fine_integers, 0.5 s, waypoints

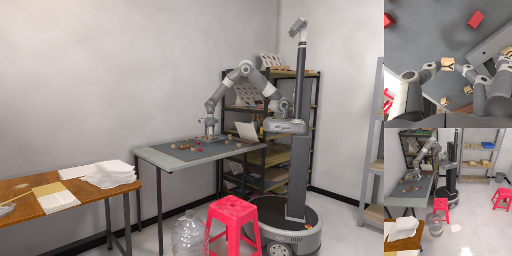R 594 70 92, 3 -6 -100, 37 -93 6, 28, tips 0 -27 176, 30 111 167, 0 24 178, -30 111 168. Base. Camera 27 1887 491, 37 -91 -17, -93 -37 -1
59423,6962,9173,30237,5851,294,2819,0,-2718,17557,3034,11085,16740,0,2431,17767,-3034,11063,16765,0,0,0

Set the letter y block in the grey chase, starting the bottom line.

62870,-5662,10173,26873,15174,459,1355,0,-2345,17460,3034,11011,16792,0,1992,17631,-3034,11004,16805,36,0,1
